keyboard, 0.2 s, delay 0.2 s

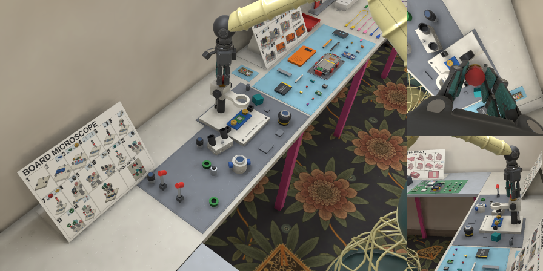R 78 1000 1268, 0 100 0, -5 0 100, 38. Camera 1204, 0 73 68, 100 0 0

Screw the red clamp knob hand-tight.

> e26 x6
